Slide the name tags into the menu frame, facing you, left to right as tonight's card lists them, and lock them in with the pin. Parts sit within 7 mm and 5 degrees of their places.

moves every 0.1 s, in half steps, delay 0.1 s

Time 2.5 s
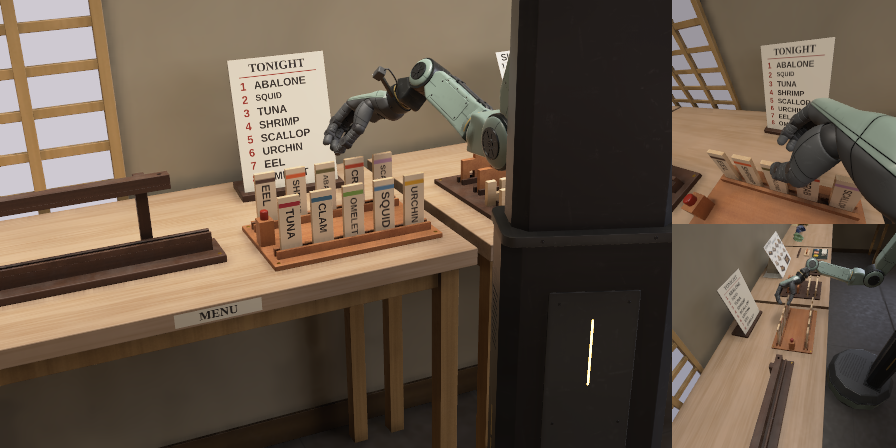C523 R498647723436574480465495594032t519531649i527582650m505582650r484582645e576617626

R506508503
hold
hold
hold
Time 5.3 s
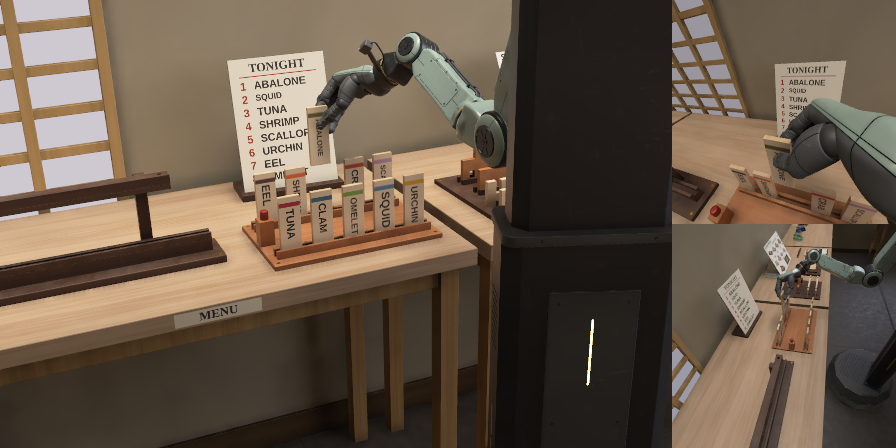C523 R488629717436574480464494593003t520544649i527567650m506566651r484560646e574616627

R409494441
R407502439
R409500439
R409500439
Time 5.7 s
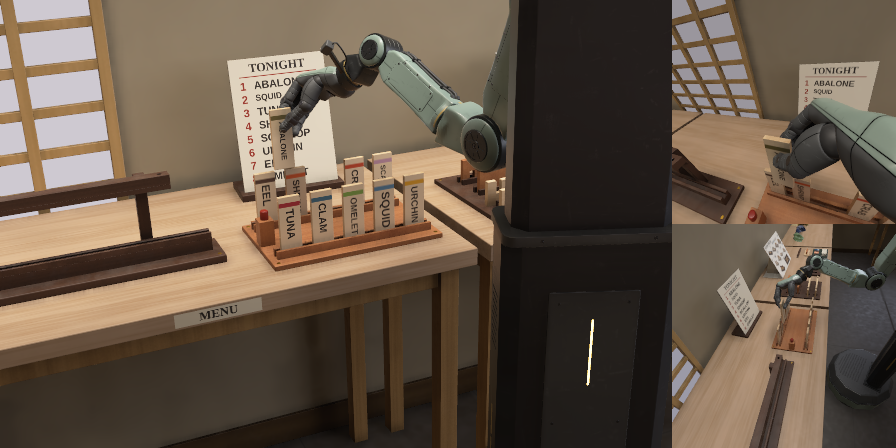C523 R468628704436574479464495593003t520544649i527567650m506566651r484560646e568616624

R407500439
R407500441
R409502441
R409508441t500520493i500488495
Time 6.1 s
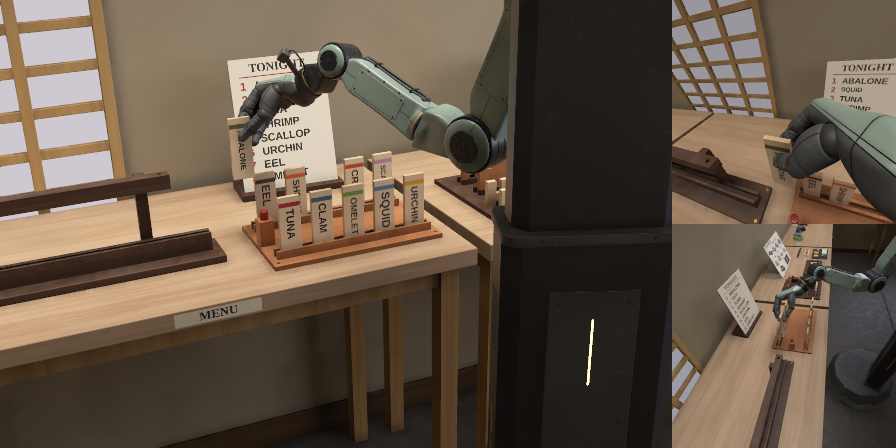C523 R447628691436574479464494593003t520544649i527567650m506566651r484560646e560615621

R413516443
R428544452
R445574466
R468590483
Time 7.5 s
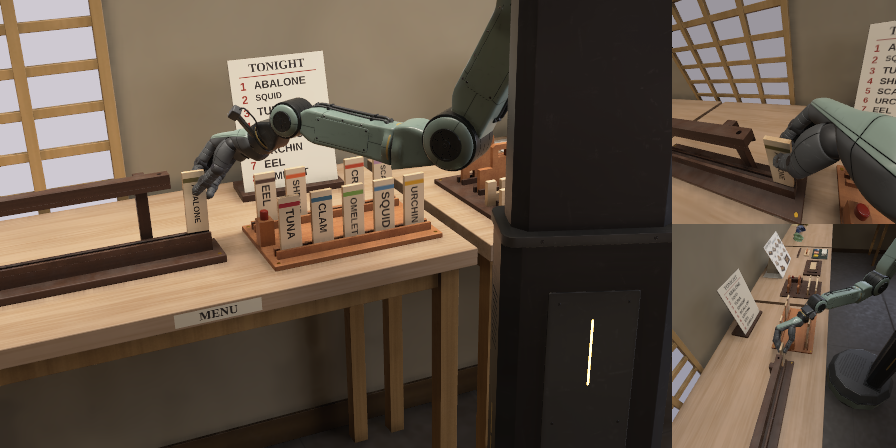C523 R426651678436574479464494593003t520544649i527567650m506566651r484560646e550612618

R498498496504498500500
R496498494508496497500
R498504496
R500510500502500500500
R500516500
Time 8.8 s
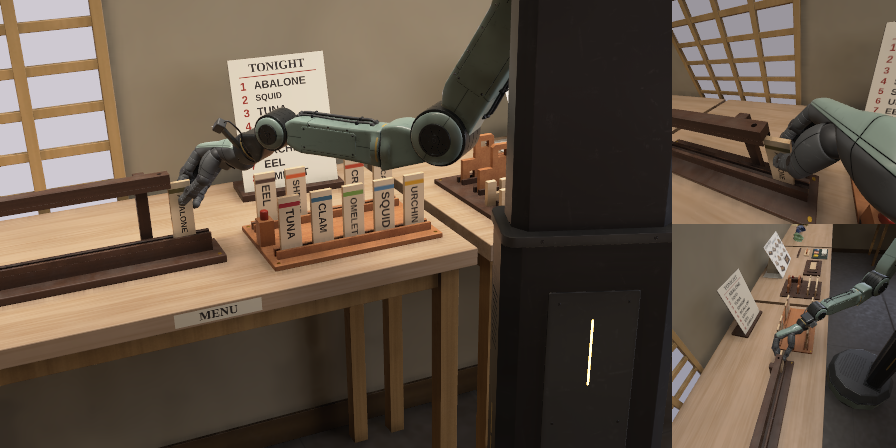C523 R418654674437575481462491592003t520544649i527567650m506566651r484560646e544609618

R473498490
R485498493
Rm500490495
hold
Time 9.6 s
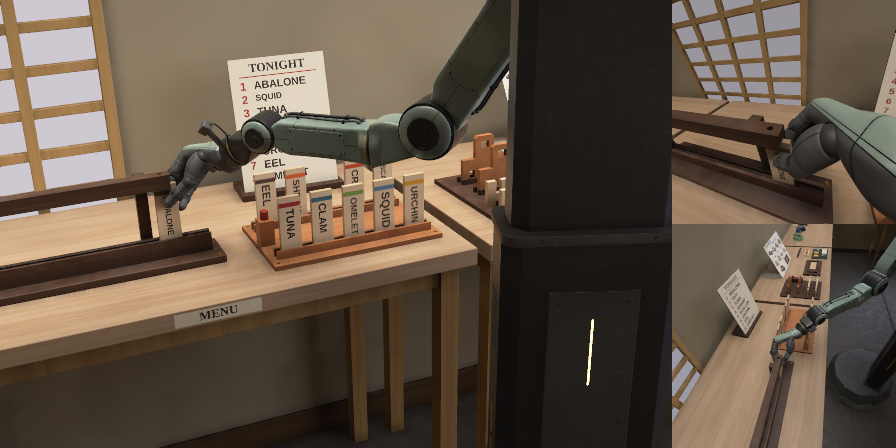C523 R412654672436575481462491592004t520544649i527567650m505566651r484560646e540607619

Rm501501500r500501500
Ri500501500m500501500r500502500
R502500502t500500499m500501500r500502500
R512492505t500498500i500503500m500503500r500504500
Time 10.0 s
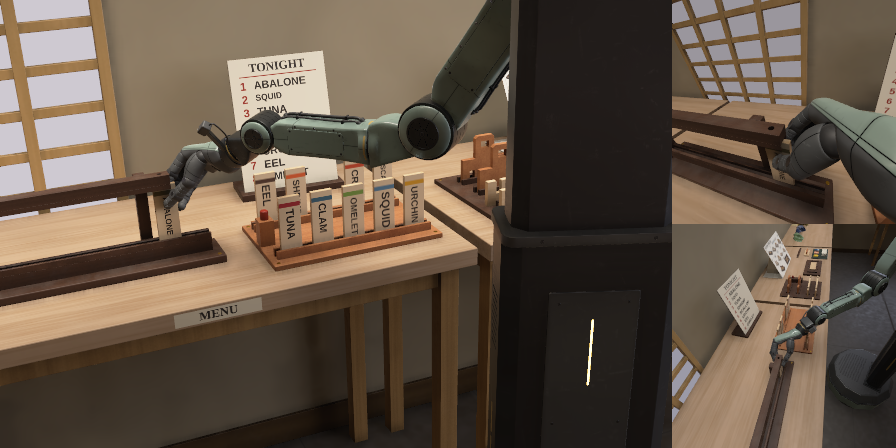C523 R412654672436575481462491592007t520542649i527569650m505567651r484561646e539607619

R525482510t500493500i500507500m500508499r500508500
R539466515t500491500i500509500m500511499r500509499
R556456522t500490500i500510500m500511499r500512500
R572452524t500494500i500506500r500510500
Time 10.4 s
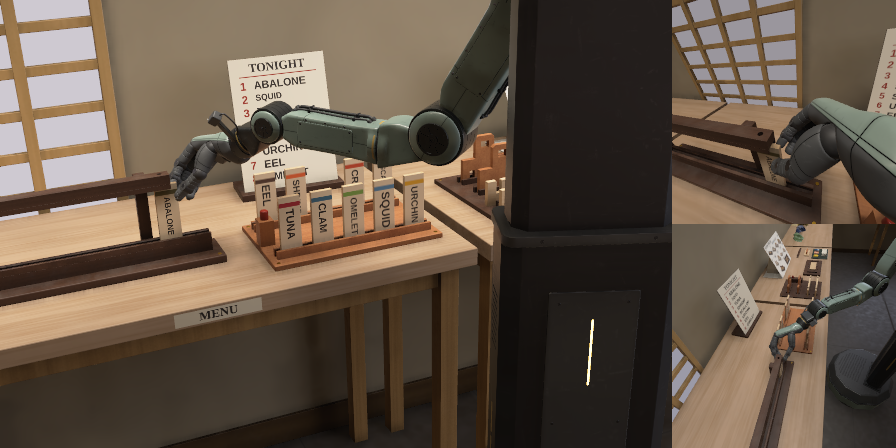C523 R418649674436575481462491592024t520534649i527577650m505577650r484570645e544609618

R584456523t500498500r500510500
R594470518498500498500
R600484516r500504500
R602492516
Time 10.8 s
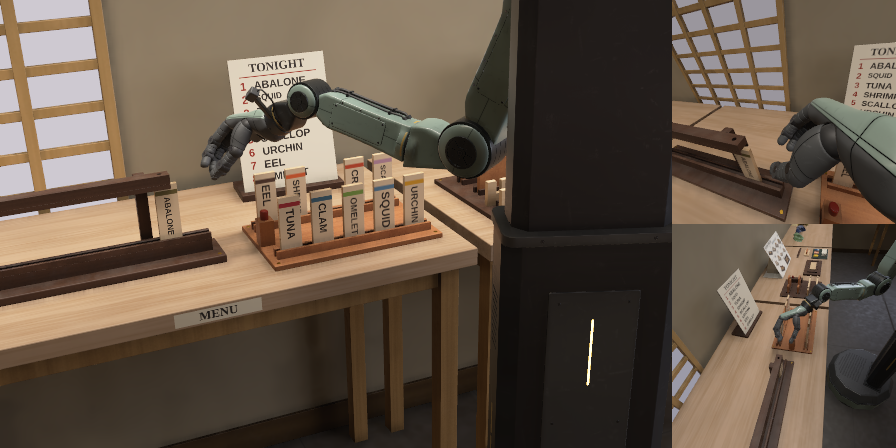C523 R435641679436575481462491592032t520531649i527582650m505582650r484581645e556615616

R601494514500500498500
R603496514498500496500
R603498514
R603500514498500498500
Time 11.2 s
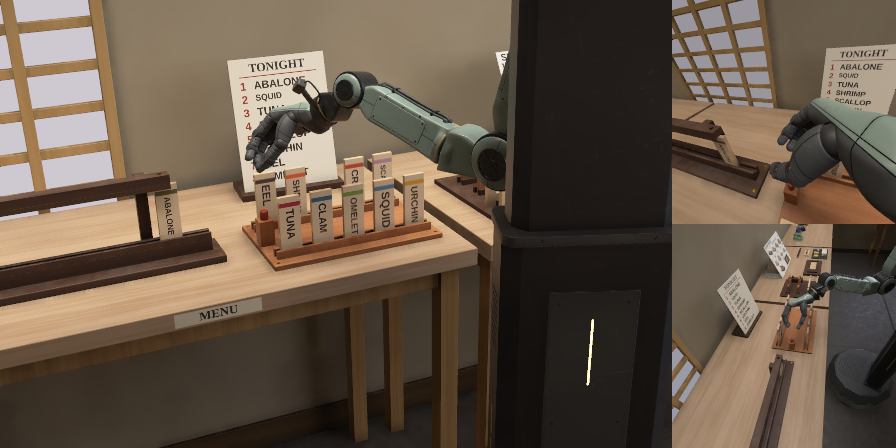C523 R460640682438576481463493592032t520531649i527582650m505582650r484582645e570620610

R603502514
R602504516500502498500
R604508516
R603510514500500496500
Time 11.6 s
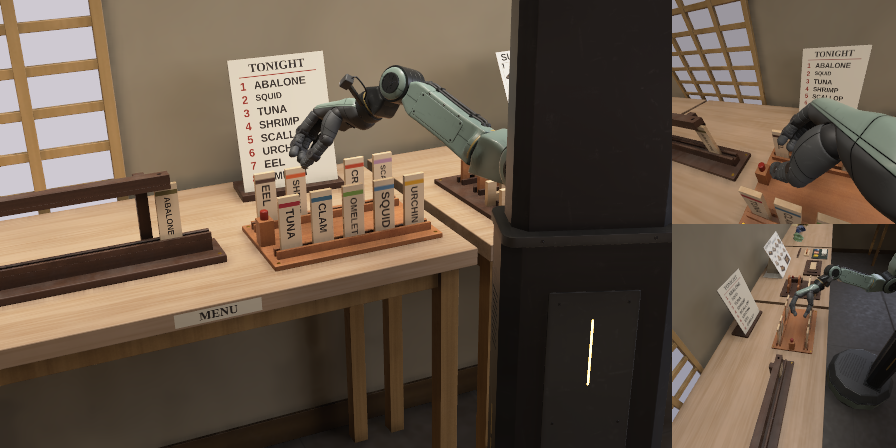C523 R480640685438576481463493593032t520531649i527582650m505582650r484582645e581622603

R603510514
R601512514498500498500
R602514516
R604516516
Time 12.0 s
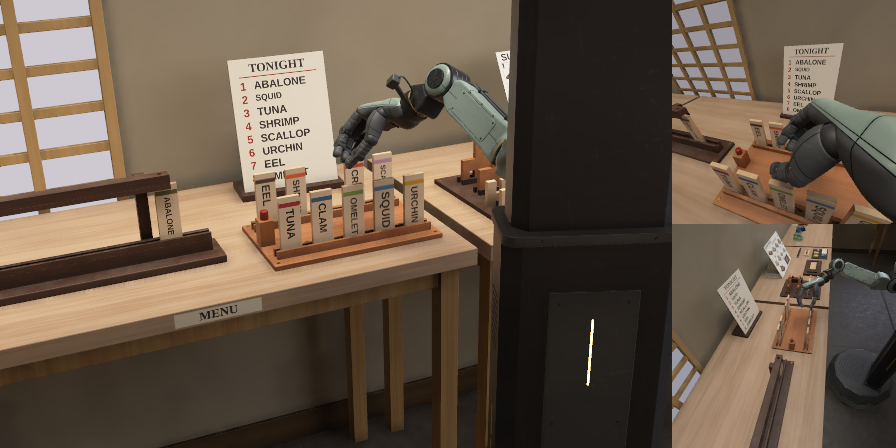C523 R505642688439577481463494593032t520531649i527582650m505582650r484582645e587622596

R601516514
R589512513500500498500
R573510512
R545508506
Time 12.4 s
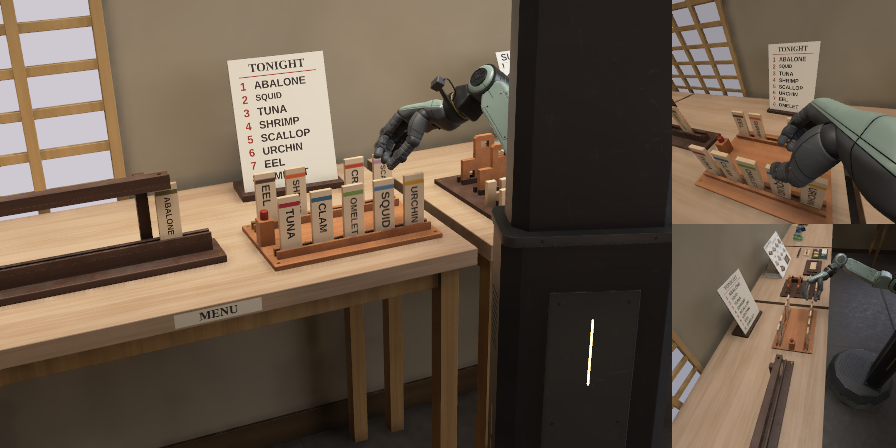C523 R526644691439577481464494593032t520531649i527582650m505582650r484582645e588622592

R518506503
hold
hold
hold
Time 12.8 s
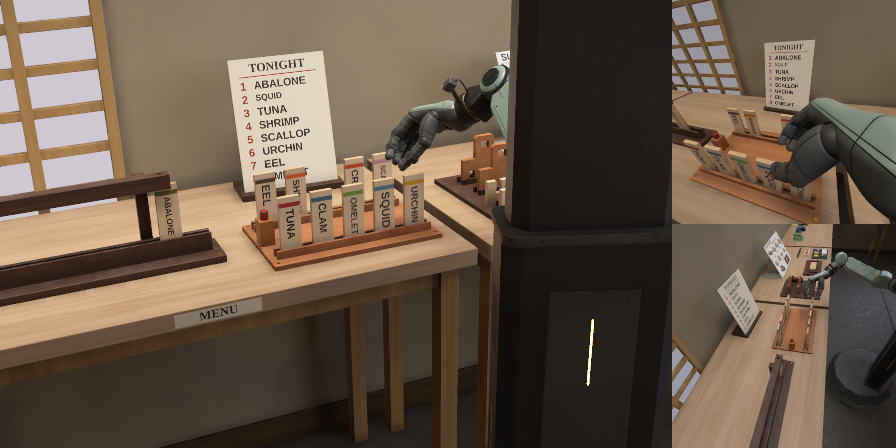C523 R530645691439577481463494593032t520531649i527582650m505582650r484582645e588622592

R492518499498500498500t500504500i500496500m500496500r500497500
R482538495t500505500i500495500m500495500r500496500
R475550492t500505500i500494500m500495500r500496500
R475556492500502498500t500504500i500494500m500495500r500496500
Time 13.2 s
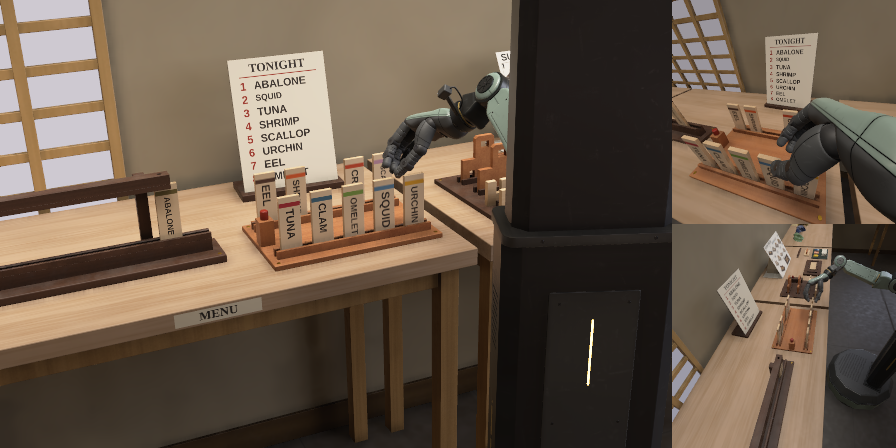C523 R528649691440577480463496593026t520534649i527578650m505579650r484580645e588622592

R481552491t500504500i500494500m500495500r500496500
R488542495t499504500i500494500m500495500r500496500
R494536498t499504500i500494500m500495500r500496500
R496532498t500504500i500494500m500495500r500496500
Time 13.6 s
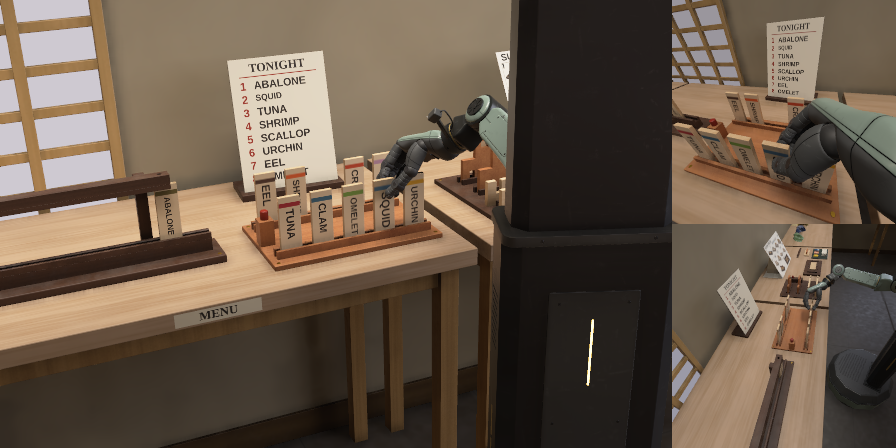C523 R523661689440578480464496593012t520540649i527570650m505571650r484574645e589622590

R498518498t500505500i500494500m500495500r500496500
Rt500500499i500498500m500495500r500496500
R500500500i500499499m500494500r500496500
Rt501509498i500493498m500498499r500494500
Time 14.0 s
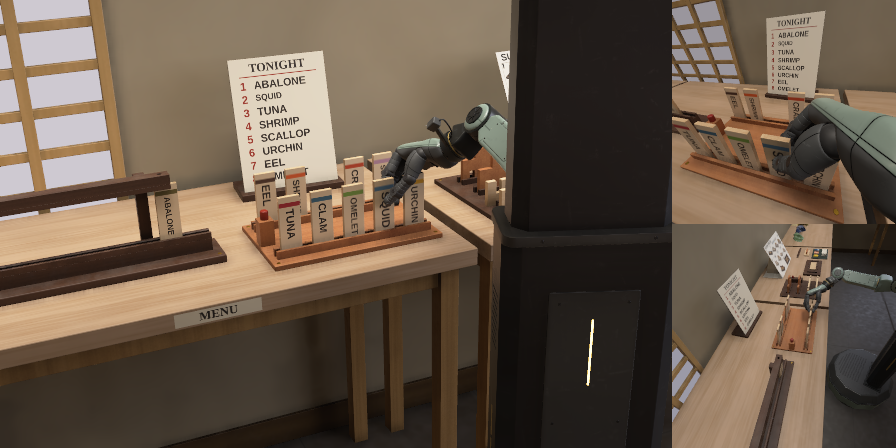C523 R523665689440578480464496593007t519541649i527566651m505567650r484570645e589622589

Rt502518495i499490497m500499498r500491500
Rt502524492i499487495m500497497
R500494500t502522493m500494497
R500468500i500486494
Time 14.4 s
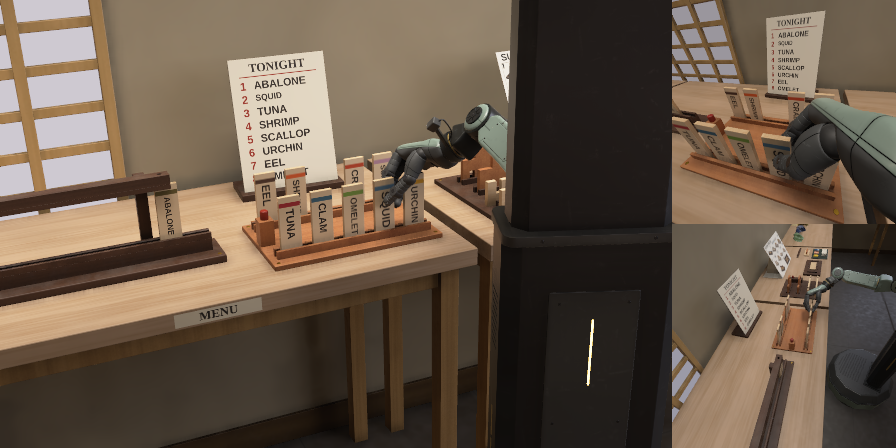C523 R523665689440578480464496593004t519543648i527566651m505567650r484560645e589622590

R500438500
R500412500t502520493
R500396500
R496390500
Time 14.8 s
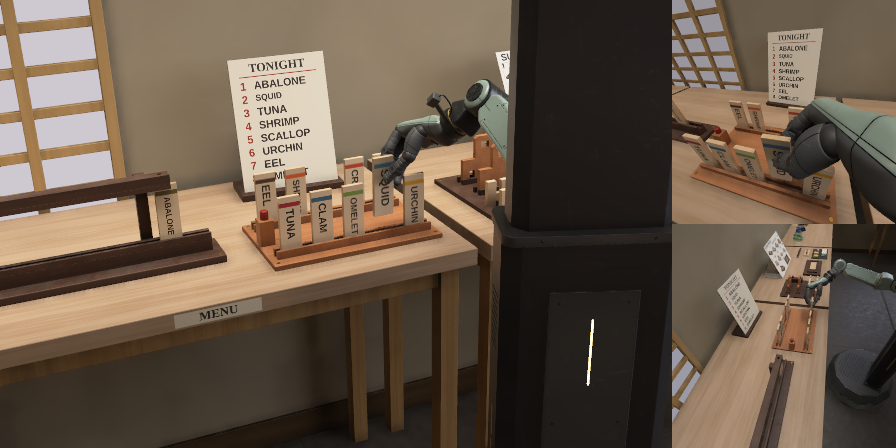C523 R523649689440578481464496593004t519544649i528565651m505567650r484559645e589622590

R488394499
R459414495
R429438494m501493496
R407474490
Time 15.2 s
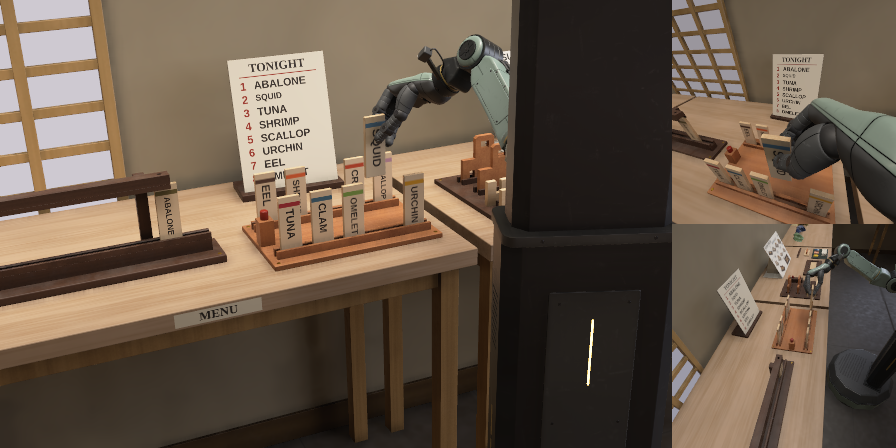C523 R517629688441578481464496593004t519544649i528565651m505567650r484559645e587622596

R397504488
R393518489
R395522489
R395524489
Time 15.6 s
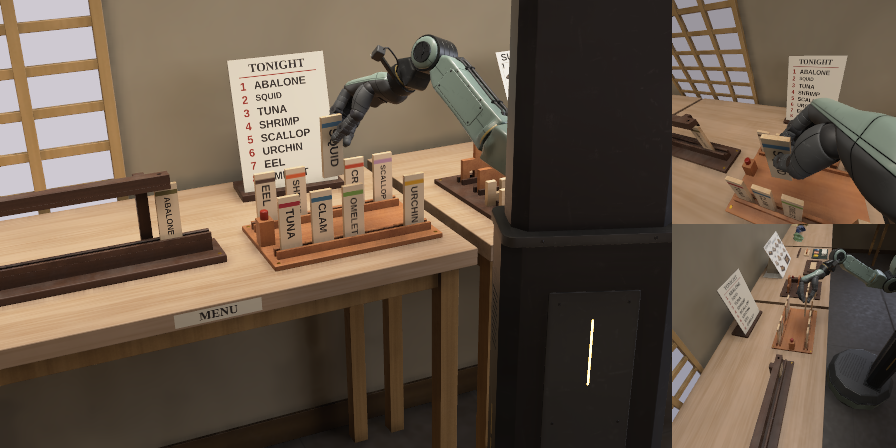C523 R494629686441578480464496593004t519544649i528565650m505567650r484559645e584622602

R395524489
R395522489502500502500
R395524489
R395524489
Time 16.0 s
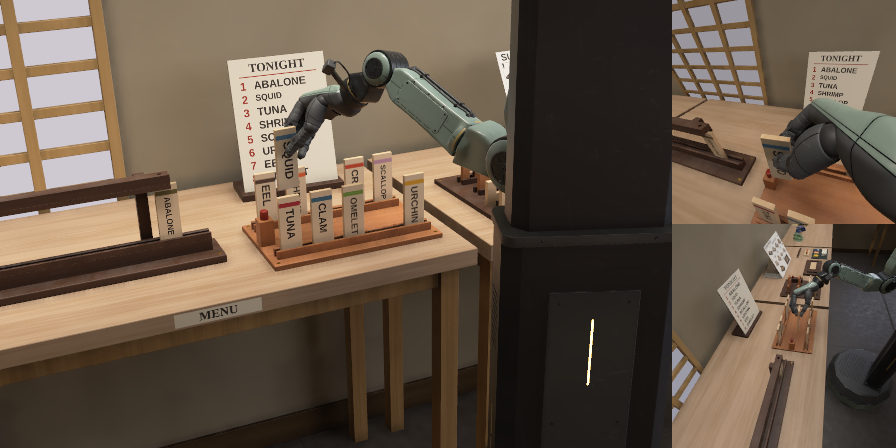C523 R471634683441578480463496593004t519544649i528565650m505567650r484559645e576621608

R395524489500500502500
R395524489
R395524489
R395526489
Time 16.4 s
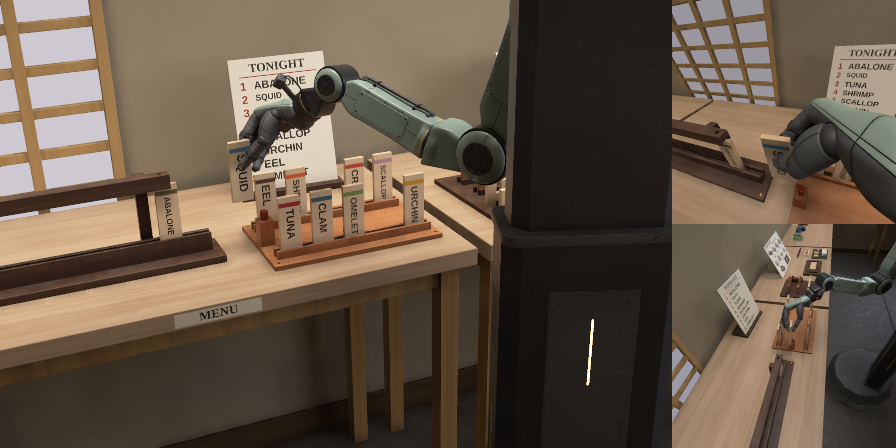C523 R450638681440578480463496593004t519544649i528565650m505567650r484559645e564618614

R401532490
R423546490t503520493m501492496
R447552490
R475538494
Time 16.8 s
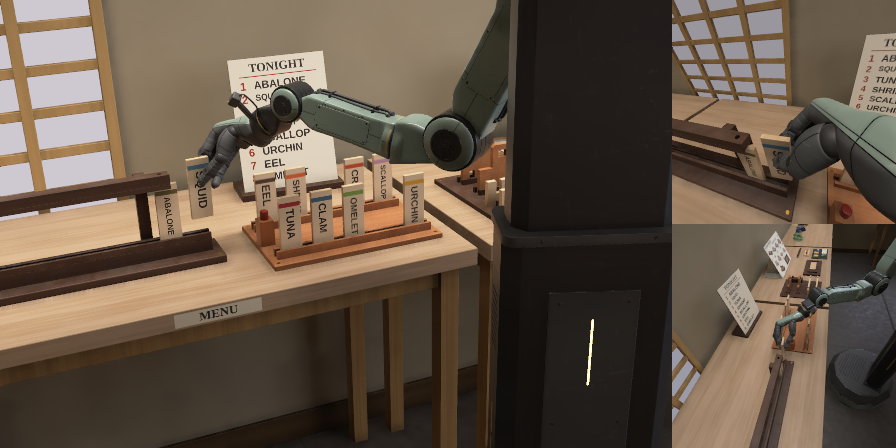C523 R428647678440578480463496593004t519544649i529565650m505567650r484559645e550612618

R494516498
hold
hold
hold
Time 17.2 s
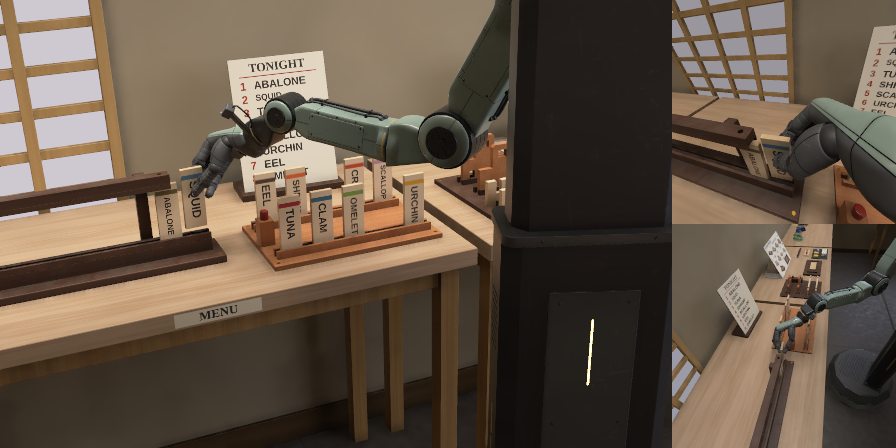C523 R425650678440577480463495593004t520544649i529565650m506567650r484559645e548611618

hold
R500504500496508498500
R500508498494514497500
R500514498496510498500
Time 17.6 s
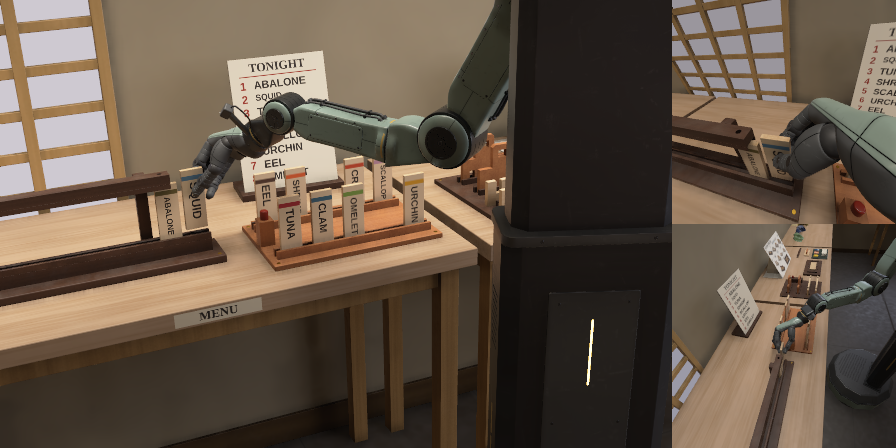C523 R425651678440578481466497594004t520544649i529565650m506567650r484559645e548611618

R500518498
R500520498
R496518498
R492514497
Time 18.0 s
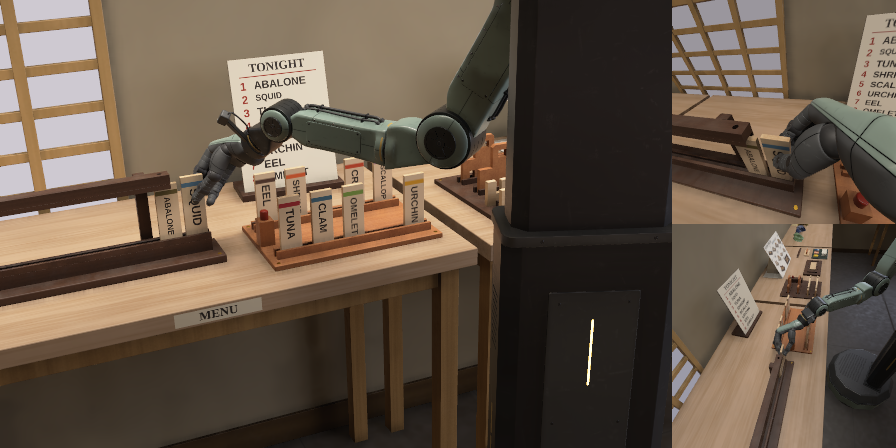C523 R425655677440578482470499595004t520544649i529565650m506567650r484559645e547611618

R486506495
R475502490
R469500486
R465500487t504520493i498485494
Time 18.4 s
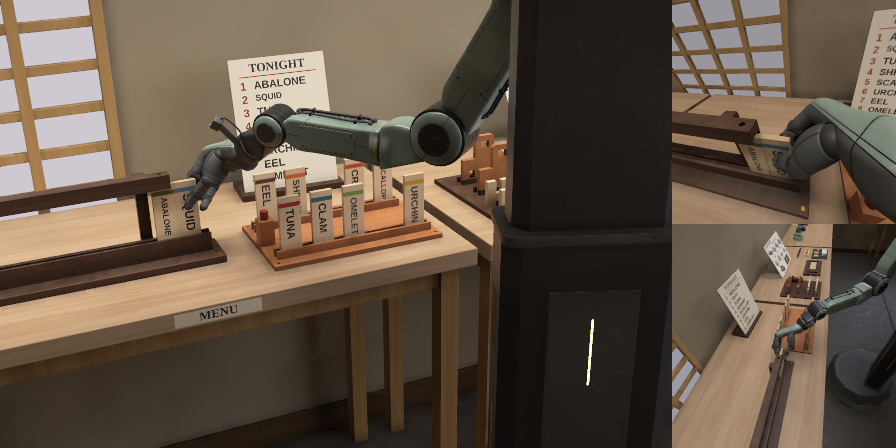C523 R422657676440578482470499595004t520544649i529565650m506567650r484559645e544610618

R465498487498500500500
R469500486
R475500490
R485498493
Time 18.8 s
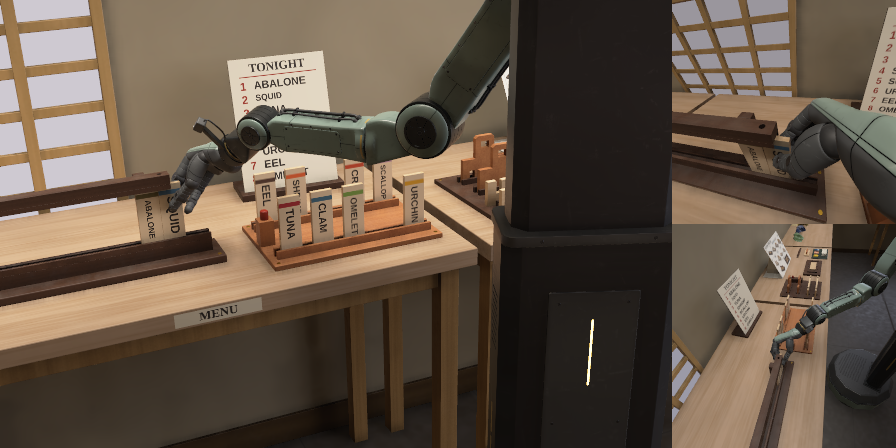C523 R414657673440577481470500595004t520544649i528565650m506567650r484559645e538606619

R496498498
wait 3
R500500500t503515495i499489496m500494497
R498502500t501505499i499496499m500498499
Rt500499500i500501500m500501500
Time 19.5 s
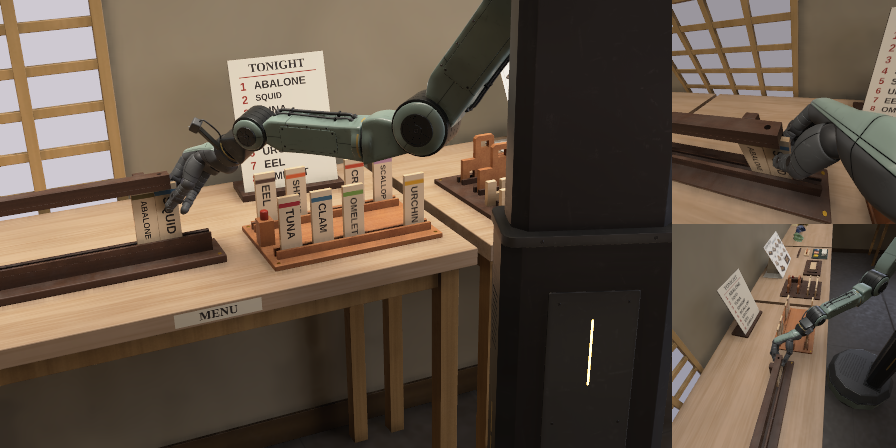C523 R412657672440577481470499595004t520543649i528566651m506567650r484559645e537605619

Rr500501500
Ri500501500m500501500r500502500
R502500500t500500499i500501500m500501500r500502500
R510492503t500498500i500503500m500503500r500504500
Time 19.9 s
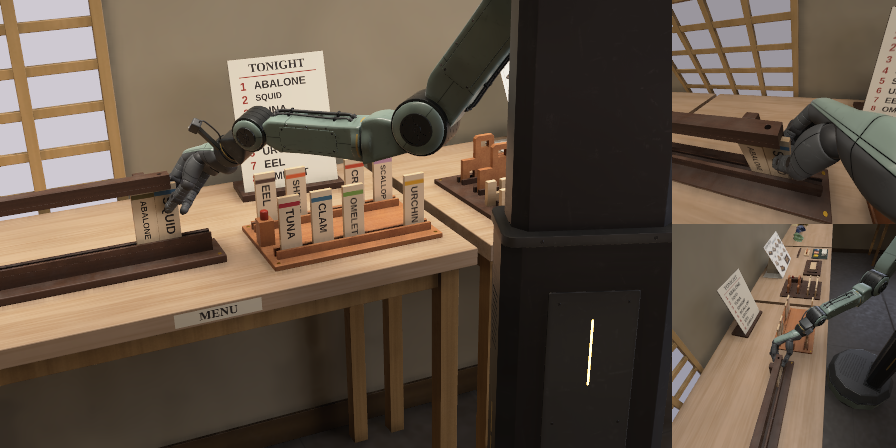C523 R412657672440577481470500595008t520541649i528567651m506568650r484560645e536605619

R523482508t500493500i500508499m500506500r500509500
R537470515t500491500i500511499m500509500r500515500
R552458518t500490500i500511500m500510500r500511500
R566450519t500495500r500511500
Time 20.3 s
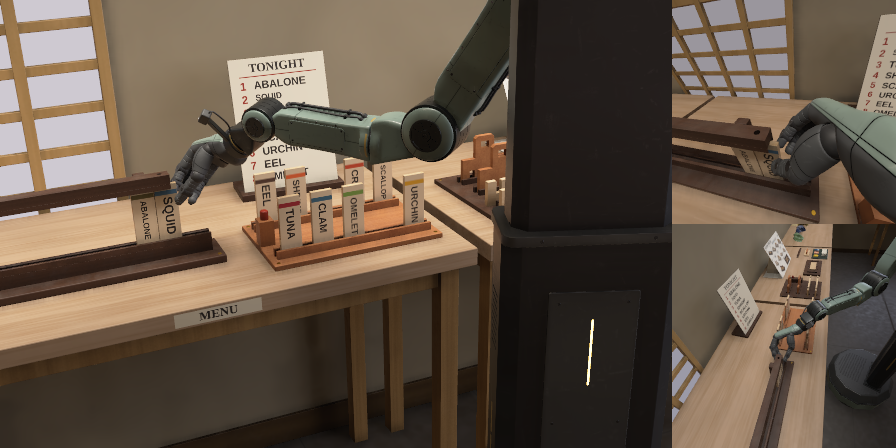C523 R418652675440577481470499595024t520534649i528577650m505577650r484573645e541608618

R580452516500498502500i499503500r500507500
R589462507502496502500
R594472496502496502500
R598482492502496502500
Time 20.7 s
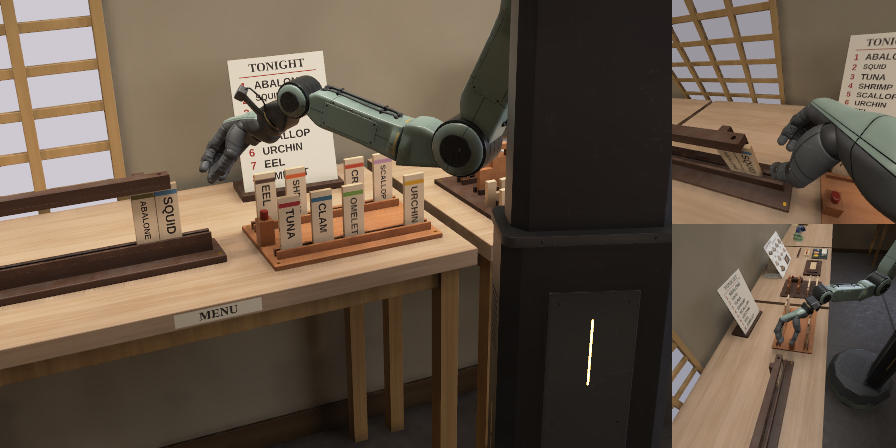C523 R436642677439577482469498595032t520530649i527582650m505582650r484582645e554614616

R600492490502494502500
R600500490500494502500
R598508490500496502500
R598514490
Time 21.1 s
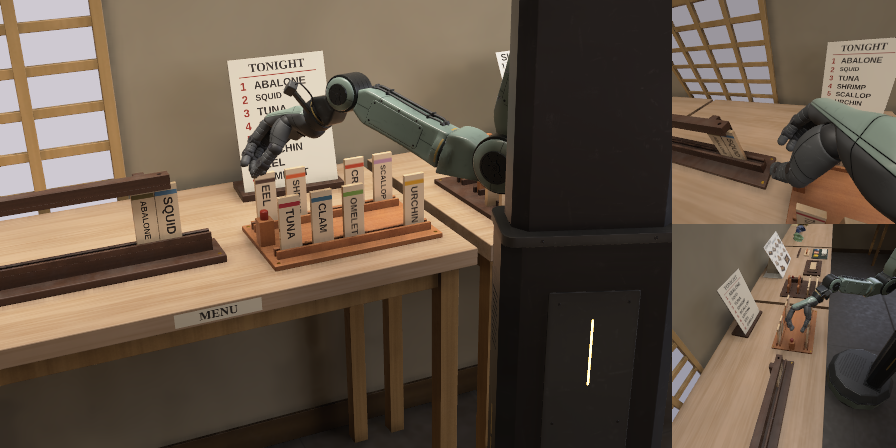C523 R458640675438576481466496594032t520530649i527582650m505582650r484582645e570620608

R595520488500498502500
R583522489500496502500
R568518492
R540512497
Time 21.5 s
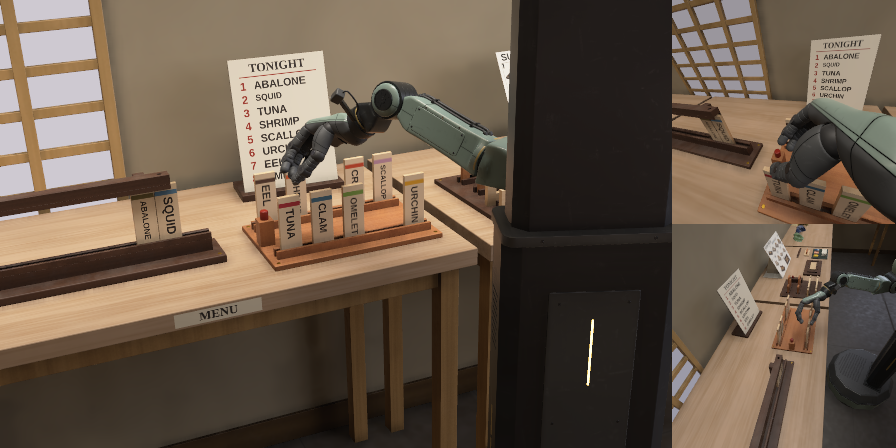C523 R477644673437575480464495593033t520530649i527582650m505582650r484582645e585622598

R514506499
R502502500
hold
hold
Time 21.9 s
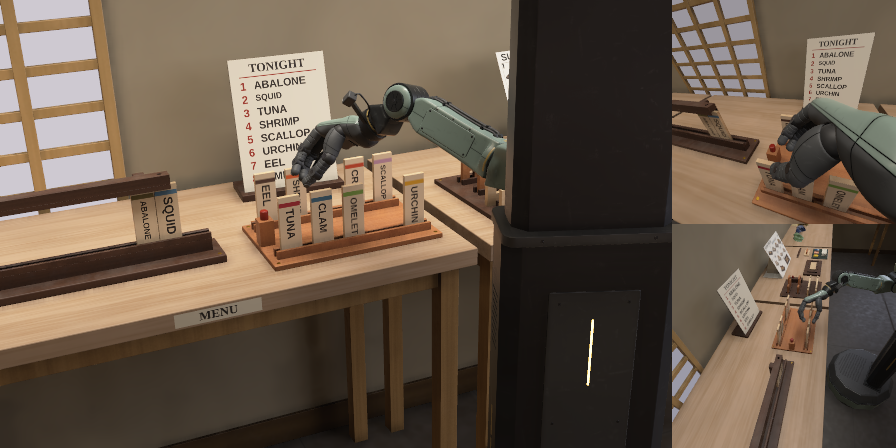C523 R481645672438575480464495593033t520530649i527582650m505582650r484582645e588622595

hold
R492518497t500505500i500496500m500496500r500497500
R481538493t500506500i500495500m500495500r500496500
R475550492t500506500i500495500m500495500r500496500
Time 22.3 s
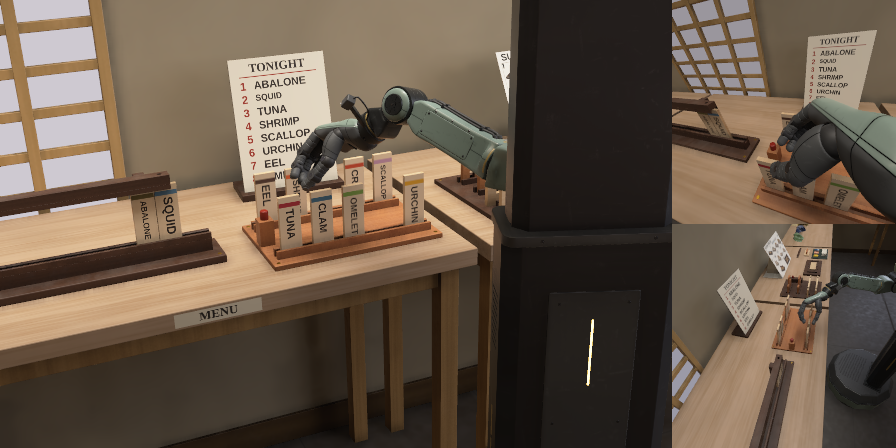C523 R480648672438576480464495593028t520533649i527579650m505579650r484580645e588622595

R475554492t500505500i500494500m500495500r500496500
R479550494t500504500i500495500m500495500r500496500
R488544495t500504500i500494500m500495500r500496500
R494536497t500504500i500494500m500495500r500496500
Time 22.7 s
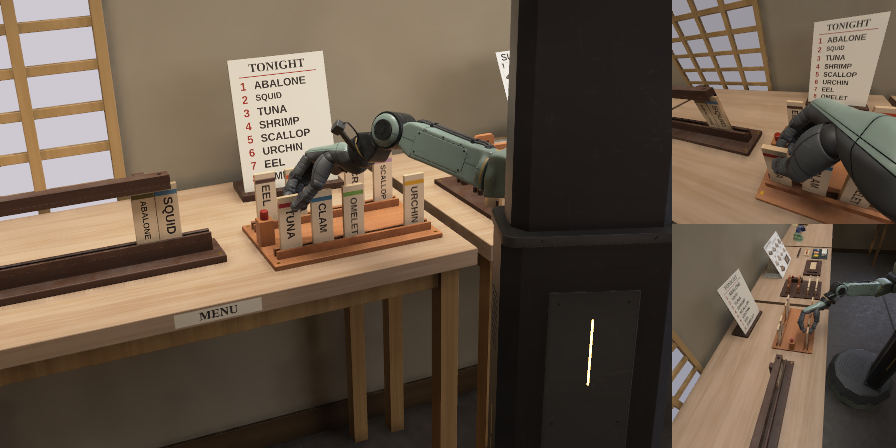C523 R475659670438576479464495593015t520539649i527573650m505573650r484575645e587622596

R496530498t500505500i500494500m500495500r500496500
R498518500t500505500i500494500m500494500r500496500
Rt499500500i500499500m500494500r500496500
Rt500504498i500496498m500499499r500495500
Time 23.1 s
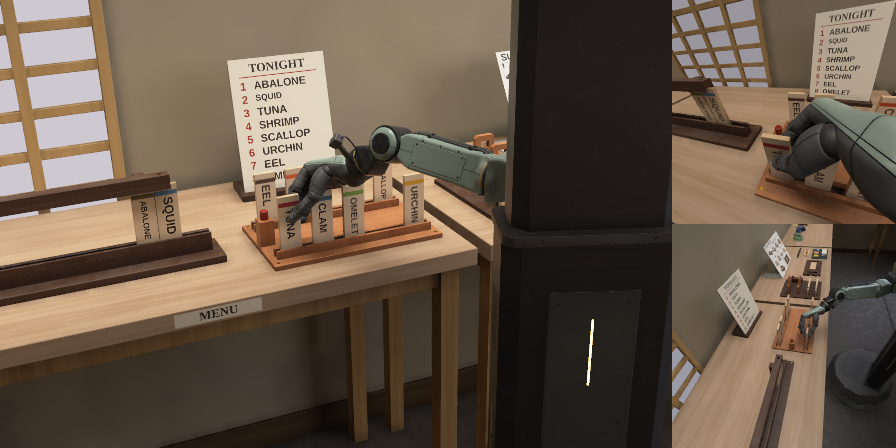C523 R474665670438575480464495593006t520542649i527567651m505567651r484570645e586622596

Rt501513496i500492497m500498498r500493500
Rt502521493i500489496m500497497r500493500
Rt502522492i499488495m500495497
R500496500i499487495m500494497
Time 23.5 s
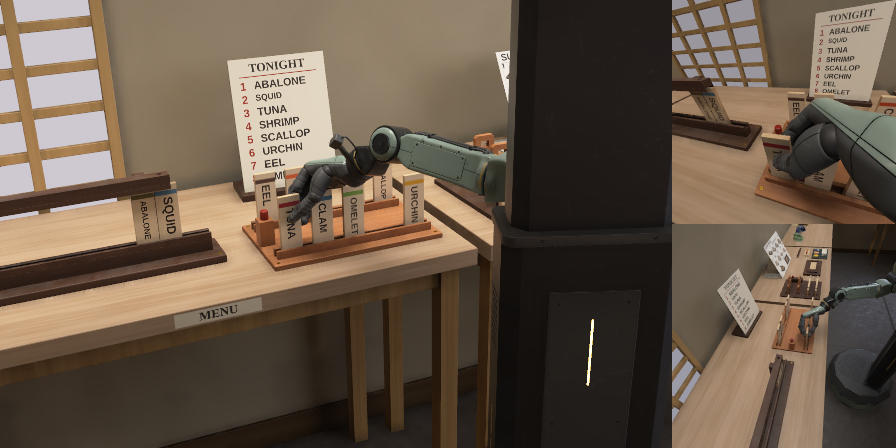C523 R474665670438576480464495593004t520544649i528566650m505567650r484563645e586622596

R500472500t502520493
R498446500
R490424501
R476414504
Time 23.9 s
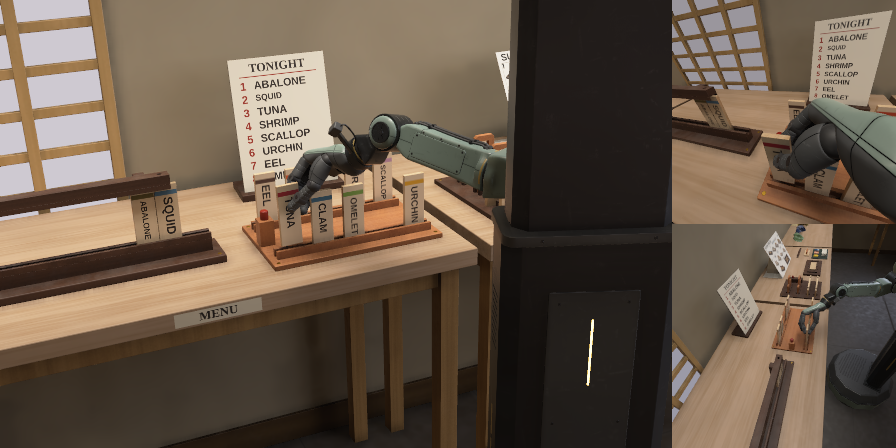C523 R474657670438576480464495593004t520544648i527567650m505567650r484561645e586622596

R451428510
R425450514
R409476517
R405492520
